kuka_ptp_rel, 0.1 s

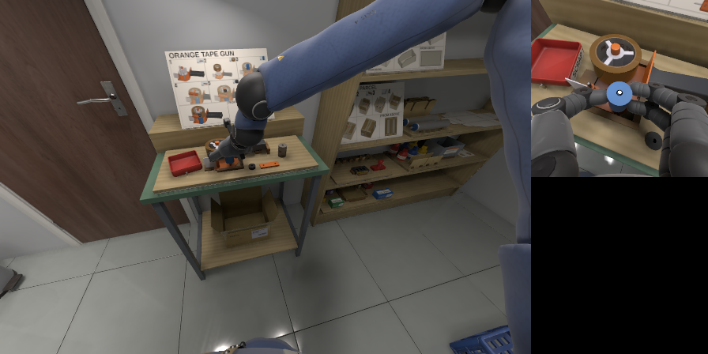R joints 124 15 -113 126 -49 -27 -106, 704 166 69, 62 40 -68, 55 -84 0, 26, tips 0 -26 158, 15 23 160, -15 23 160. Torso joints 447. Base. Camera 140 1 451, 75 3 -66, 4 -100 0

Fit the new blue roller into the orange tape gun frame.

PTP_REL {A1 -0.23, A2 -0.37, A3 -0.80, A4 0.02, A5 0.68, A6 -0.71, A7 -0.04}
GRIP(11.4)
SET_torso({t1 1.8})
